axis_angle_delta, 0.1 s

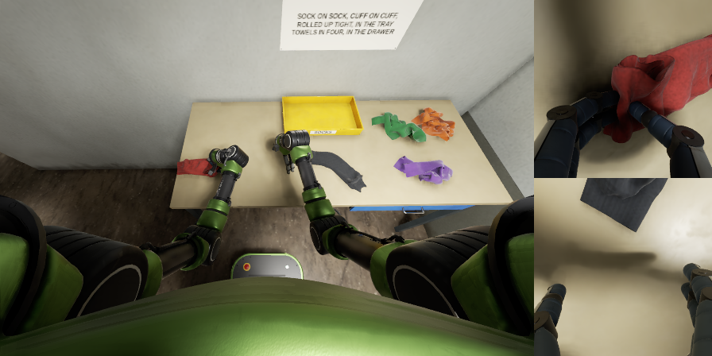R 604 -73 877, 0 0 -100, -86 -51 0, 126, tips 0 -75 145, 12 74 147, -12 74 147. L 575 245 844, 14 30 -94, 42 85 33, 11, tips 0 16 146, 12 -12 147, -12 -12 147. Base. Head 0 63. Camera 97 0 1674, 45 0 -89, 0 -100 0

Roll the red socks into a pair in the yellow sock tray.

right position: 0.0 0.0 0.0; thumb: 0.0 0.0 0.0; index: 0.0 0.0 0.0; middle: 0.0 0.0 0.0
left position: 0.1 0.2 0.0; rotation: 0.85 -0.53 0.00 1.8; gripper: 0.0; thumb: 0.0 -0.6 0.0; index: 0.0 0.5 0.0; middle: 0.0 0.6 0.0
base: 0.0 0.0 0.0
head: 0.1 0.0
